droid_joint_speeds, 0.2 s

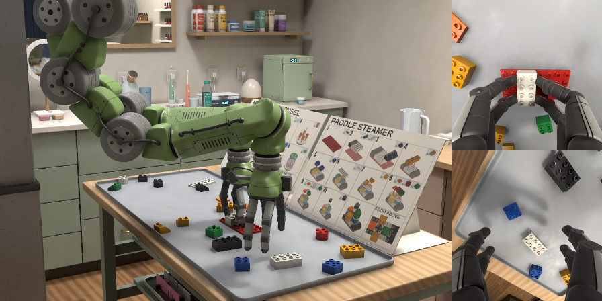R joints 35 -30 63 72 131 132 54, 360 -395 899, 0 0 -100, 74 67 0, 120, tips 18 -68 147, 18 68 147, -18 68 147, -18 -68 147. L joints -42 12 33 48 142 115 -85, 441 -133 851, 0 0 -100, 1 -100 0, 26, tips 18 20 146, 18 -22 146, -18 -21 146, -18 21 146. Torso joints 790. Base. Camera -285 -1401 1348, 47 86 -21, 88 -48 0

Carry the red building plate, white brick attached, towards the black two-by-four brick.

[0.02, 0.44, -0.36, -0.08, -0.01, 0.02, 1.15, 0.19, 0.000, 0.018, -0.003, 0.000, -0.029, -0.003, 0.000, -0.029, -0.003, 0.000, 0.029, -0.003, 0.00, -0.01, 0.02, 0.01, -0.01, 0.02, -0.01, 0.78, 0.000, 0.011, 0.000, 0.000, -0.011, 0.001, 0.000, -0.011, 0.001, 0.000, 0.011, 0.001, 0.000, 0.000, 0.000, 0.00]
